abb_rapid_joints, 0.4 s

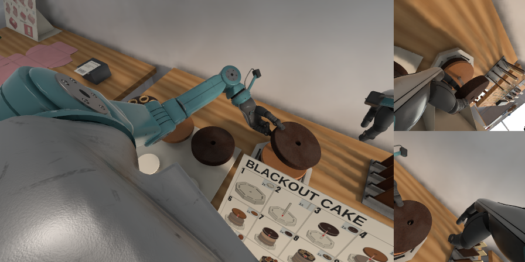R joints 84 10 -78 81 51 -75 52, 552 38 1138, 1 0 -100, 94 34 1, 17, tips 15 25 125, 15 70 126, 7 43 75. L joints 30 28 -11 69 90 -88 96, 499 191 1024, 10 -99 13, -1 13 99, 8, tips 16 -35 124, 15 -72 125, 7 -45 63. Torso joints 435. Base. Head 52 52. Camera 78 59 1485, 38 48 -79, 79 -62 0
T_ROB_R: MoveAbsJ [83.7,9.6,-78.0,81.4,50.6,-74.6,51.7], vmax, fine, tool0;
T_ROB_R: g_MoveTo 16.8;
T_ROB_R: Set_thumb [15.1,24.6,124.5];
T_ROB_R: Set_index [15.1,69.6,125.8];
T_ROB_R: Set_middle [6.6,43.2,74.6];
T_ROB_L: MoveAbsJ [29.8,27.9,-10.6,69.3,89.6,-87.8,96.0], vmax, fine, tool0;
T_ROB_L: g_MoveTo 8.5;
T_ROB_L: Set_thumb [15.8,-34.6,124.2];
T_ROB_L: Set_index [15.5,-71.6,125.1];
T_ROB_L: Set_middle [6.7,-44.6,62.9];
Set_torso [435.4];
Set_base [0.0,0.0,0.0];
Set_head [51.8,52.1];

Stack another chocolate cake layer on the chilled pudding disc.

T_ROB_R: MoveAbsJ [83.7,9.6,-78.0,81.5,50.6,-74.6,51.7], vmax, fine, tool0;
T_ROB_R: g_MoveTo 16.9;
T_ROB_R: Set_thumb [15.3,25.2,124.5];
T_ROB_R: Set_index [15.0,69.4,125.8];
T_ROB_R: Set_middle [6.6,43.3,74.8];
T_ROB_L: MoveAbsJ [30.5,24.9,-8.6,57.1,94.0,-89.0,84.8], vmax, fine, tool0;
T_ROB_L: g_MoveTo 0.0;
T_ROB_L: Set_thumb [15.9,-41.3,122.3];
T_ROB_L: Set_index [16.3,-64.1,123.9];
T_ROB_L: Set_middle [6.7,-44.6,62.8];
